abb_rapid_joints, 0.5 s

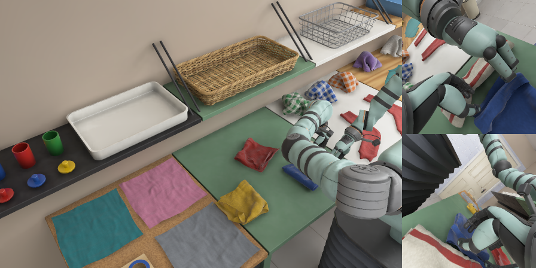R joints 85 64 -127 110 30 31 11, 357 -143 54, 1 39 -92, 2 92 39, 22, tips 13 22 104, 18 57 105, 4 57 105. L joints 78 -1 -70 56 94 -86 5, 443 -136 56, 0 42 -91, -1 91 42, 24, tips 13 -21 105, 18 -58 106, 3 -58 105. Torso joints 236. Base. Camera -146 796 1028, 64 -42 -65, -58 -81 -4
T_ROB_R: MoveAbsJ [85.3,64.2,-127.0,110.0,30.5,30.7,10.6], vmax, fine, tool0;
T_ROB_R: g_MoveTo 22.4;
T_ROB_R: Set_thumb [12.8,21.7,103.9];
T_ROB_R: Set_index [17.8,56.5,105.1];
T_ROB_R: Set_middle [3.8,56.8,105.0];
T_ROB_L: MoveAbsJ [77.5,-0.9,-69.8,55.6,93.9,-85.7,4.6], vmax, fine, tool0;
T_ROB_L: g_MoveTo 24.2;
T_ROB_L: Set_thumb [12.6,-21.2,104.8];
T_ROB_L: Set_index [18.1,-58.0,105.9];
T_ROB_L: Set_middle [3.4,-58.1,105.4];
Set_torso [235.6];
Set_base [0.0,0.0,0.0];

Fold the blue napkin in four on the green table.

T_ROB_R: MoveAbsJ [92.4,74.0,-130.8,116.9,28.2,25.9,18.9], vmax, fine, tool0;
T_ROB_R: g_MoveTo 22.5;
T_ROB_R: Set_thumb [12.9,21.6,103.9];
T_ROB_R: Set_index [17.9,56.5,105.1];
T_ROB_R: Set_middle [3.8,57.7,104.8];
T_ROB_L: MoveAbsJ [76.4,7.2,-68.1,70.3,90.6,-81.6,16.0], vmax, fine, tool0;
T_ROB_L: g_MoveTo 24.1;
T_ROB_L: Set_thumb [12.5,-21.3,104.8];
T_ROB_L: Set_index [18.2,-57.9,105.9];
T_ROB_L: Set_middle [3.5,-58.1,105.4];
Set_base [0.1,0.0,0.0];
